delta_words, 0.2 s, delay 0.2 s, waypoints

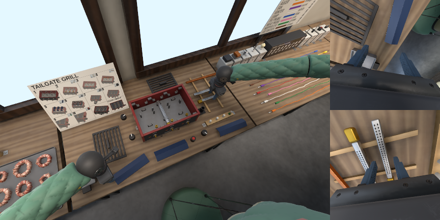R 350 851 568, 0 100 0, 37 0 -93, 42. L -229 773 85, 0 100 0, 60 0 -80, 80. Base. Camera 905, 4 88 47, 100 -4 0

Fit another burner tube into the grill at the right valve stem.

R left 5 down 25 near 2 ccw 1 L right 0 tipaway 0 B500500500
